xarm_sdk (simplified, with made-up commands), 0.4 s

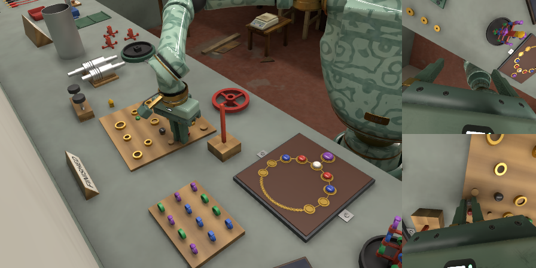R 480 -397 882, 0 0 -100, 0 -100 0, 13. L 457 242 1087, 0 0 -100, 0 -100 0, 110. Base. Camera 944 49 1450, -58 -47 -66, -57 82 -8
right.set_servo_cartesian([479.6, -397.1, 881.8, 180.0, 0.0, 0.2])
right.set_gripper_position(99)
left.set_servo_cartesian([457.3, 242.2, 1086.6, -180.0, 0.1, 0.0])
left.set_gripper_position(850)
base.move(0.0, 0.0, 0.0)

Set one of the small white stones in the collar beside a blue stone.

right.set_servo_cartesian([485.4, -390.4, 912.6, 180.0, 0.0, 0.7])
right.set_gripper_position(62)
left.set_servo_cartesian([457.2, 242.2, 1086.7, -180.0, 0.1, 0.0])
